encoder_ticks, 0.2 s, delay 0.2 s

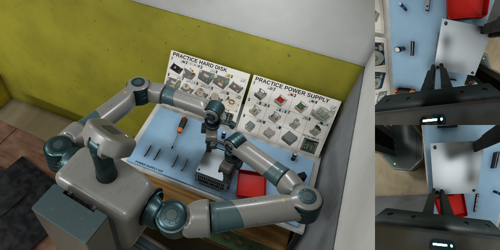R joints 102 58 -105 131 92 -82 -15, 458 -279 109, 0 0 -100, 100 -5 0, 15. L joints 87 -1 -86 85 86 -94 22, 559 -134 109, 0 0 -100, -90 -44 0, 15. Torso joints 654. Base. Camera -365 -507 1496, 55 29 -78, 51 -86 4
3209,2707,854,3540,3089,1114,1880,15,3035,2038,1074,3017,3029,976,2297,15,654,0,0,2048

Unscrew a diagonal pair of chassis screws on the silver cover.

3211,2707,851,3542,3088,1116,2603,15,3044,2038,1063,3018,3037,985,1575,15,654,0,0,2048
